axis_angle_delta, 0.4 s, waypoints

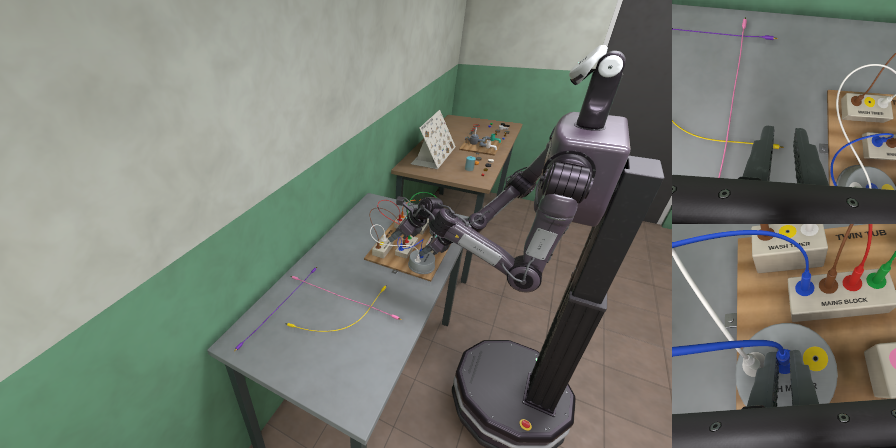R 496 40 90, 62 0 -78, 0 -100 0, 11. L 558 232 272, 61 1 -79, 1 -100 -1, 19. Base. Camera 122 1290 1095, 45 -70 -56, -85 -52 -4

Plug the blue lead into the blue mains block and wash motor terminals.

right position: -0.1 -0.1 -1.0; rotation: -0.24 0.95 0.21 0.2; gripper: 0.6
left position: 0.0 0.0 0.0
